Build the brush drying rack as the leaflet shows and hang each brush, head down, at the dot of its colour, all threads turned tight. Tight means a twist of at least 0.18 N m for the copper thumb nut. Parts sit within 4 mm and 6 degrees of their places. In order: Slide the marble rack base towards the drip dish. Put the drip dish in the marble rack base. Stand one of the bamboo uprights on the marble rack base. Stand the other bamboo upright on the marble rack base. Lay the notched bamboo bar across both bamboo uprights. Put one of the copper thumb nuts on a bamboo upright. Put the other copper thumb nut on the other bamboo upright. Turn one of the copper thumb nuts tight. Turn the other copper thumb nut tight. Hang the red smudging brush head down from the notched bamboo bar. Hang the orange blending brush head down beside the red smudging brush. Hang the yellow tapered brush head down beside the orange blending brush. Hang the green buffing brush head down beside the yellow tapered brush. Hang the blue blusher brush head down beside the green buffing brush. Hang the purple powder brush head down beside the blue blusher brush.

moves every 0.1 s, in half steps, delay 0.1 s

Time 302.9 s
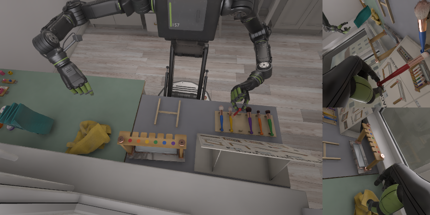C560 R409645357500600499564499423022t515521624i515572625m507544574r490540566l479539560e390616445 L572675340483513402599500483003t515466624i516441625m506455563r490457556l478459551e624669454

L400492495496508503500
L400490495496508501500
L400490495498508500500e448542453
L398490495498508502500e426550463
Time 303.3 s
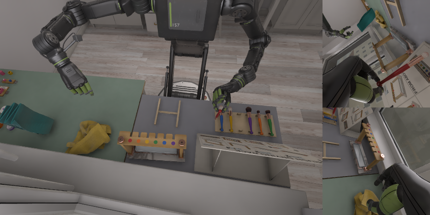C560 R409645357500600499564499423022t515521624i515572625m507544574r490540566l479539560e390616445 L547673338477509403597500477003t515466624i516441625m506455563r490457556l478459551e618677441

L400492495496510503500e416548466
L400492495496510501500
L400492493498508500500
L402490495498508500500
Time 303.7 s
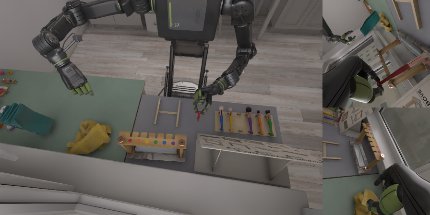C560 R409645357500600499564499423022t515521624i515572625m507544574r490540566l479539560e390616445 L527671337472507404596501472003t515466624i516441625m506455563r490457556l478459551e604685435

L402490495496508503500e433514458
L402492495496508503500e451506445
L402492495496508501500e462500435
L402492495498510500500e461496433
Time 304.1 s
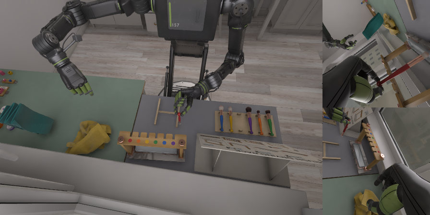C560 R409645357500600499564499423022t515521624i515572625m507544574r490540566l479539560e390616445 L501669334466504406594501466003t515466624i516441625m506455563r490457556l478459551e587688422

L402490497498510502500e447496443
L402490497496508503500
L402490495496508501500
L402490495496508501500
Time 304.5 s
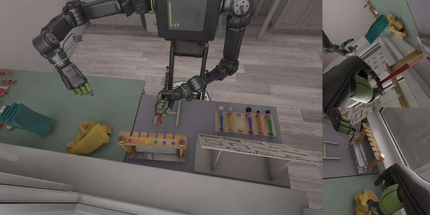C560 R409645357500600500564500423022t515521624i515572625m507544574r490540566l479539560e390616445 L482668333461502408592501461003t515466624i516441625m506455563r490457556l478459551e577688414

L410492492496508503500
L421492486498508502500e455474442
L443494472e473468431
L466496463500502500500
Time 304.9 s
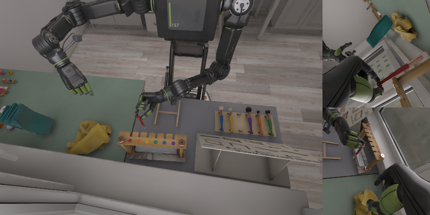C560 R409645357500600499564499423022t515521624i515572625m507544574r490540566l479539560e389616445 L459666330455499411589501455003t515466624i516441625m506455563r490457556l478459551e563682400

L485498466500502500500
L496496474
L502496486
hold
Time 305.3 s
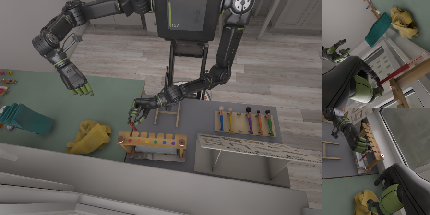C560 R409645357500600499564499423022t515521624i515572625m507544574r490540566l479539560e389616445 L455666323455499411589501455003t515466624i516441625m506455563r490457556l478459551e562678392

hold
hold
hold
L504498501
hold
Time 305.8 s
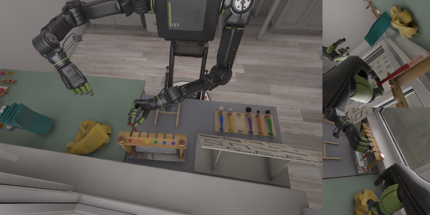C560 R409645357500600499564499423022t515521624i515572625m507544574r490540566l479539560e389616446 L455666322454499411589501454003t515466624i516441625m506455563r490457556l478459551e563678392

L504498501
hold
hold
L502498498
L502500490
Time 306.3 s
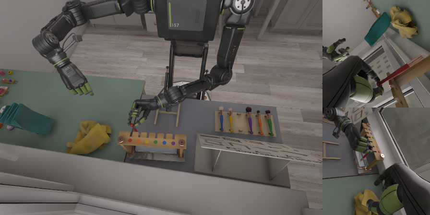C560 R409645357500600499564499423022t515521624i515572625m507544574r490540566l479539560e389616445 L456666322454499411589501454003t515466624i516441625m506455563r490457556l478459551e563678392

L502502484
L501504478500500502500
L500502476
L500500476
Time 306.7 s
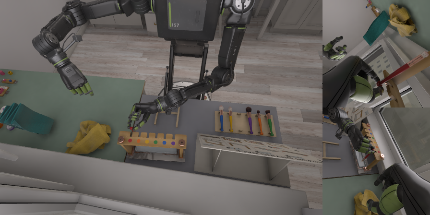C560 R409645357500600499564499423022t515521624i515572625m507544574r490540566l479539560e389616445 L455667318455499411589501455003t515466624i516441625m506455563r490457556l478459551e564676388

L501500480
L502500486502500500500
L502500490
hold
